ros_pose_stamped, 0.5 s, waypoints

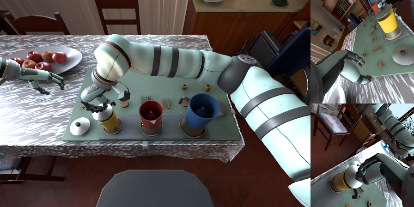R 366 182 941, -1 0 -100, -23 97 0, 10, tips 13 28 104, 18 51 105, 4 51 105. L 466 395 907, -1 0 -100, -51 86 0, 38, tips 13 -14 104, 17 -65 105, 3 -64 105. Head 0 49. Camera 153 3 1319, 52 0 -85, 0 -100 0
right_pose: {position: {x: 0.3657, y: 0.1824, z: 0.9407}, orientation: {x: 0.117, y: -0.993, z: -0.001, w: 0.004}}
right_gripper: {position: 0.0104}
right_thumb: {thumb_x: 0.0132, thumb_y: 0.0278, thumb_z: 0.1040}
right_index: {index_x: 0.0178, index_y: 0.0508, index_z: 0.1050}
right_middle: {middle_x: 0.0036, middle_y: 0.0508, middle_z: 0.1048}
left_pose: {position: {x: 0.4662, y: 0.3946, z: 0.9066}, orientation: {x: 0.262, y: -0.965, z: 0.000, w: 0.003}}
left_gripper: {position: 0.0381}
left_thumb: {thumb_x: 0.0126, thumb_y: -0.0138, thumb_z: 0.1041}
left_index: {index_x: 0.0173, index_y: -0.0649, index_z: 0.1053}
left_middle: {middle_x: 0.0032, middle_y: -0.0641, middle_z: 0.1049}
head: {pan: 0.001, tilt: 0.856}

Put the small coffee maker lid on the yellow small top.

right_pose: {position: {x: 0.3660, y: 0.1807, z: 0.9408}, orientation: {x: 0.117, y: -0.993, z: -0.001, w: 0.004}}
right_gripper: {position: 0.0000}
right_thumb: {thumb_x: 0.0142, thumb_y: 0.0404, thumb_z: 0.1000}
right_index: {index_x: 0.0171, index_y: 0.0434, index_z: 0.1027}
right_middle: {middle_x: 0.0040, middle_y: 0.0476, middle_z: 0.1040}
left_pose: {position: {x: 0.4662, y: 0.3945, z: 0.9066}, orientation: {x: 0.262, y: -0.965, z: 0.000, w: 0.003}}
left_gripper: {position: 0.0384}
left_thumb: {thumb_x: 0.0127, thumb_y: -0.0135, thumb_z: 0.1042}
left_index: {index_x: 0.0172, index_y: -0.0651, index_z: 0.1053}
left_middle: {middle_x: 0.0032, middle_y: -0.0643, middle_z: 0.1049}
